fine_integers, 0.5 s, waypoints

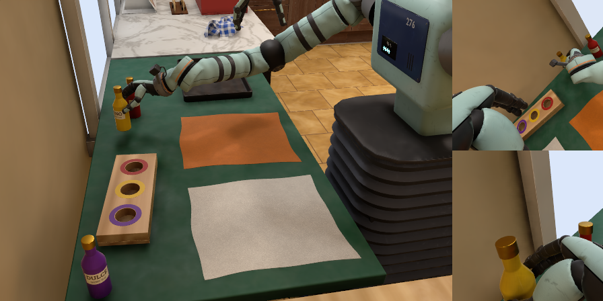R 732 -226 98, 75 33 -58, 41 -91 0, 34, tips 12 16 104, 18 63 106, 3 63 105. L 402 -58 353, 0 0 -100, -100 0 0, 81, tips 13 10 103, 18 -89 104, 3 -89 105. Base. Camera 621 792 604, -14 -82 -55, -99 17 0
73235,-22622,9801,-25723,-5510,-13349,3438,1245,1570,10446,1802,6266,10558,349,6270,10505,40153,-5808,35345,22212,-22214,-49,8060,1269,1030,10332,1783,-8901,10427,342,-8950,10526,0,0,0

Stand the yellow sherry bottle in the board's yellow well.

71616,-12985,12765,-24775,-7243,-12909,1986,1371,2645,10259,1776,5470,10433,358,5881,10407,40129,-5777,35343,22215,-22216,-32,8060,1270,1030,10332,1783,-8901,10427,342,-8950,10525,10,-9,0
